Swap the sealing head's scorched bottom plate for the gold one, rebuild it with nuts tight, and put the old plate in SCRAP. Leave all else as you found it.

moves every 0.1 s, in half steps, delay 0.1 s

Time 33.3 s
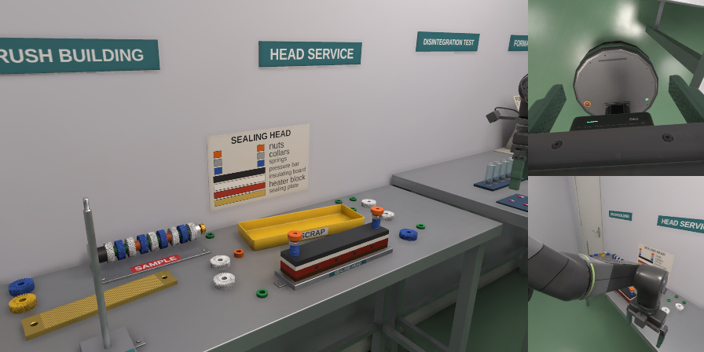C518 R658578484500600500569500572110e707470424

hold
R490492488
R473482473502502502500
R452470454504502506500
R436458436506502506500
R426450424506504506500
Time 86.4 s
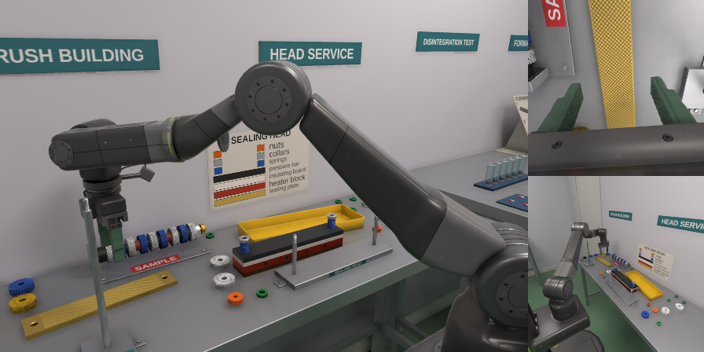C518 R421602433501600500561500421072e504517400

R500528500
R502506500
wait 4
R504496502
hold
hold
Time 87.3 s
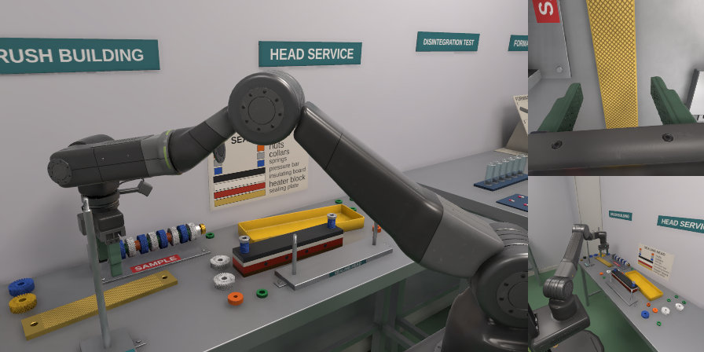C518 R421605433500600500561500421072e503518400

hold
R496518492
R488542486
R485562484
R488566486
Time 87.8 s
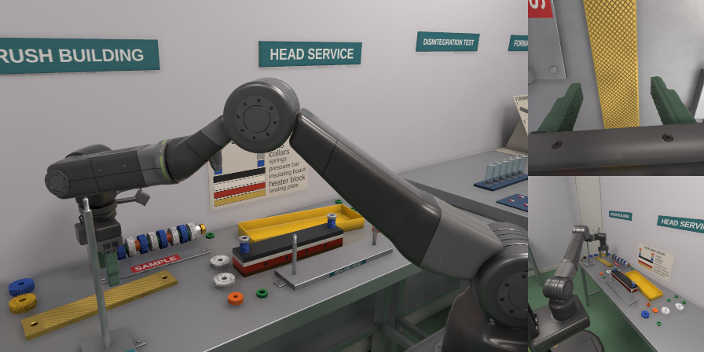C518 R419614431500600500561500421072e500523399

R494556492
R500540496
R502522500
R502512500
hold
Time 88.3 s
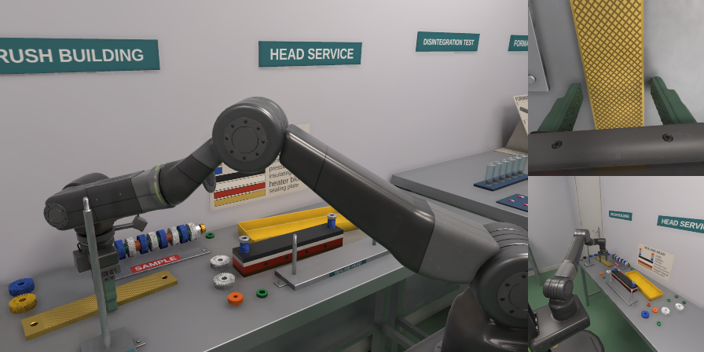C518 R417624430500600500561500421072e497529399

hold
R504496498500500500460
R504498500500500500460
R502498500500500500460
R502498500500500500460
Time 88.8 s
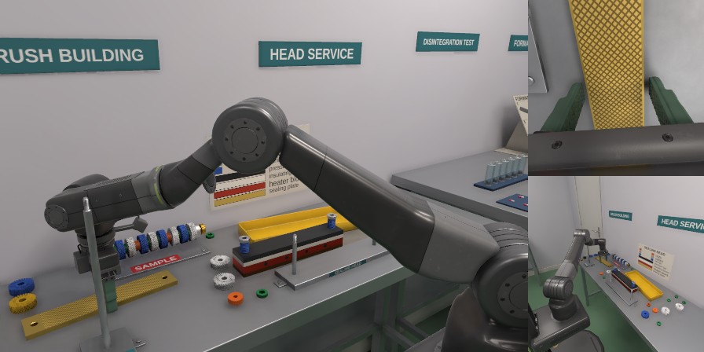C518 R418625430500600500561500421057e497529399

R502498500500500500490
R502498500500500500490
R502498500500500500490
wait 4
R502482498
R502464498
R502438500
R504418500
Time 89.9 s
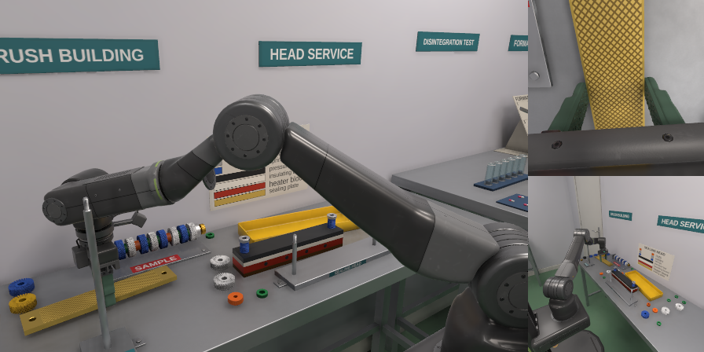C518 R418618430501600500561500421058e498526399

R506400502
R512396504
R534404511
R559420518
R581446525
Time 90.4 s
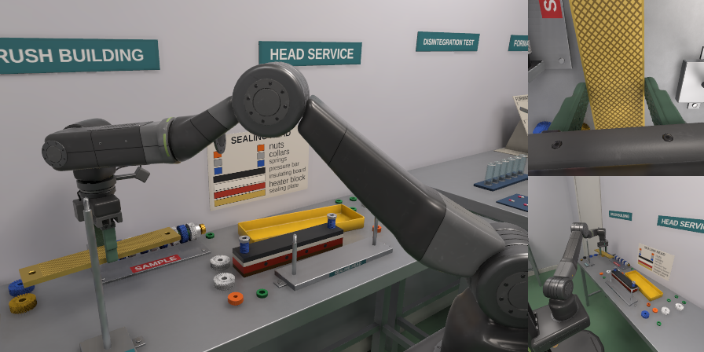C518 R425594432500600500561500421058e508511399

R595470529500502500500
R601488531500504500500
R601494531
R603496533
R603494533500502500500
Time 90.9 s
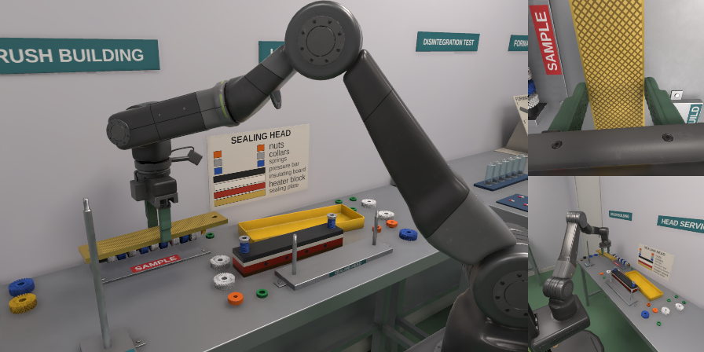C518 R452591441500600500560500420058e527493401

R603494531
R603494531500502498500
R601494533500502498500
R601496533
R603496531500502500500
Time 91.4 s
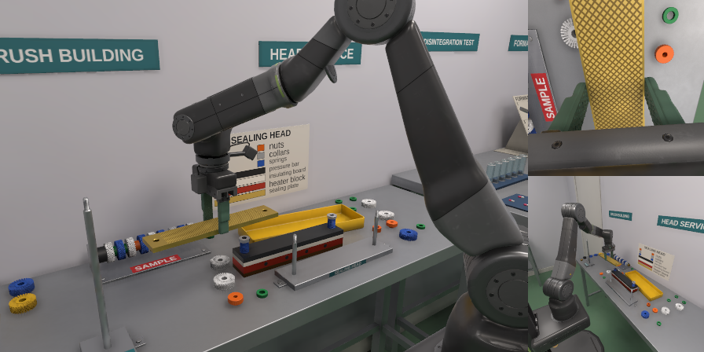C518 R480590450500600500559500419058e544483403

R603494531500504500500
R601494533
R601496533
R601496531500502498500
R601496531
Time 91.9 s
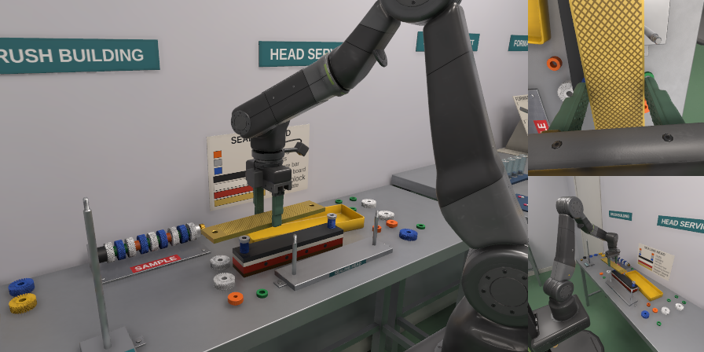C518 R508590458500600500557500418058e559477404

R601496533502502500500
R603496533502504500500
R601496531
R597496531
R585500527500502498500
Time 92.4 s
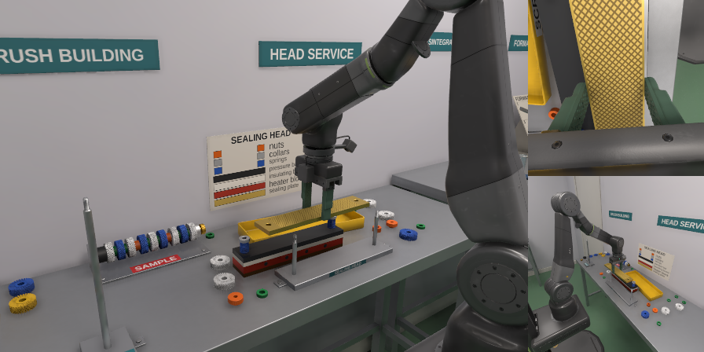C518 R536590467500600500555500417058e572474404

R565504522
R538514513
R516522505500500500500
R504514502
R502502500
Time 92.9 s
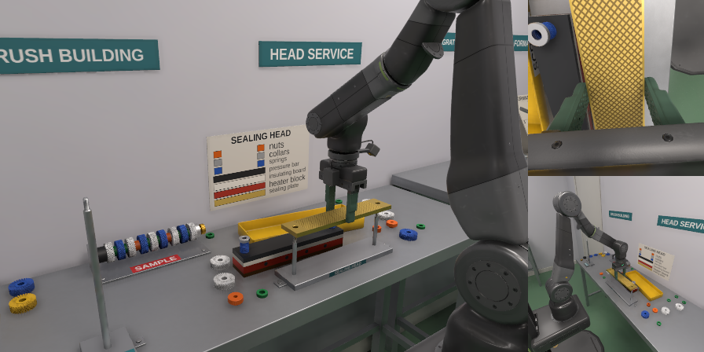C518 R545595471500600500555500416058e573474407

R502496498
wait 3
R500496498
R498498498
hold
R500496498
